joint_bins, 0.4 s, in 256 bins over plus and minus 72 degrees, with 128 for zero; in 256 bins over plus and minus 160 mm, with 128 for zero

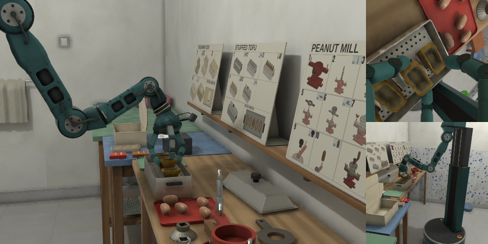R joints 27 19 100 -13 -88 147, 415 -282 910, -34 -41 -85, -94 18 29, 59, tips 0 -37 152, 32 19 152, -34 20 152. Torso joints 708. Base. Camera -483 -1101 1259, 75 64 -19, 65 -76 0

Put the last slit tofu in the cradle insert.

128 126 124 128 133 129 96 128 128 128 128 128 128 128 128 128 128 128 128 128
